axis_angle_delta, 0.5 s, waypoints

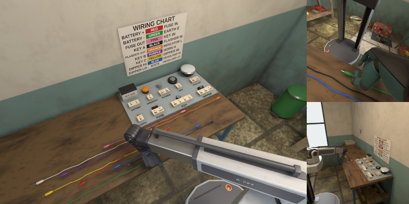R 435 333 27, 17 -32 -93, -98 -8 -15, 4, tips 18 31 104, 18 64 105, 7 37 86, -8 31 78, -18 32 70. Base. Camera 158 450 841, 61 -23 -76, -39 -92 -3

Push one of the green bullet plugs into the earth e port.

position: 1.6 1.1 0.4; rotation: 0.03 0.51 0.86 1.0; gripper: 0.4; thumb: 0.0 0.0 0.0; index: 0.0 0.0 0.0; middle: 0.0 0.0 0.0; ring: 0.0 -0.1 0.0; little: 0.1 0.0 0.0
base: 0.0 0.0 0.0
